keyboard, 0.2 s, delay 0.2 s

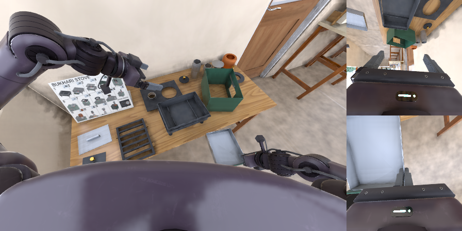R 363 629 122, -6 95 31, 98 -1 21, 3. L -84 311 355, 59 67 45, -53 -10 84, 110. Base. Camera 775, 0 86 50, 100 0 0

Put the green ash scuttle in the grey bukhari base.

R> a37 f18 w19 q3 x3
